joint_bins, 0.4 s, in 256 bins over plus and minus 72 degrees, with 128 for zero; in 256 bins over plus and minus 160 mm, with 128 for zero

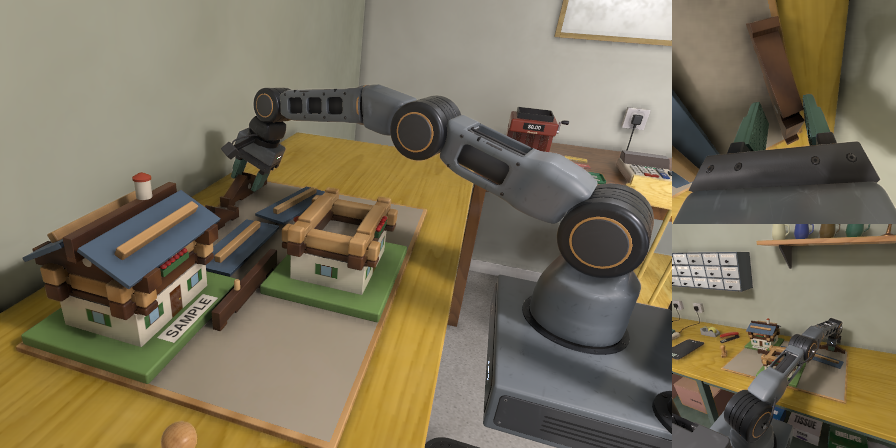R joints 17 66 33 6 59 -106, 744 -186 903, 38 -2 -92, 92 -4 38, 45. Torso joints 438. Base. Camera 254 710 1289, 26 -86 -44, -95 -32 6

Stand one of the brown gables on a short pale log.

128 130 125 128 130 128 4 128 128 128 128
